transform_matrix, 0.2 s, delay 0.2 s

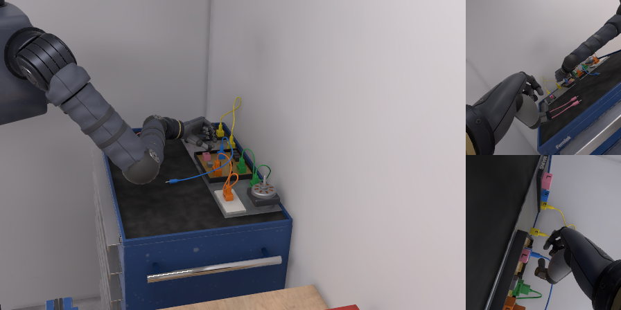R 625 -229 61, 53 -74 -42, 83 55 9, 11, tips 18 28 107, 18 66 108, 7 43 74, -10 40 66, -22 40 59. L 367 115 122, 50 -55 -67, -45 50 -74, 8, tips 17 -30 106, 18 -64 108, 6 -43 74, -10 -40 66, -21 -39 60. Base. Camera -522 -1375 841, 65 61 -45, 70 -71 6
right matrix: -0.162 0.831 0.532 0.625 0.393 0.549 -0.738 -0.229 -0.905 0.090 -0.415 0.061; gripper: 0.011; thumb: 0.018 0.028 0.107; index: 0.018 0.066 0.108; middle: 0.007 0.043 0.074; ring: -0.010 0.040 0.066; little: -0.022 0.040 0.059
left matrix: -0.743 -0.446 0.499 0.367 -0.669 0.499 -0.550 0.115 -0.004 -0.743 -0.669 0.122; gripper: 0.008; thumb: 0.017 -0.030 0.106; index: 0.018 -0.064 0.108; middle: 0.006 -0.043 0.074; ring: -0.010 -0.040 0.066; little: -0.021 -0.039 0.060
base: 0.000 0.000 0.000

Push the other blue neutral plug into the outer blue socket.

right matrix: -0.372 0.785 0.495 0.595 0.567 0.615 -0.548 -0.225 -0.735 0.077 -0.674 0.076; little: -0.021 0.039 0.060
left matrix: -0.743 -0.446 0.499 0.367 -0.669 0.500 -0.550 0.114 -0.004 -0.743 -0.670 0.123; gripper: 0.009; thumb: 0.017 -0.030 0.107; index: 0.017 -0.064 0.108
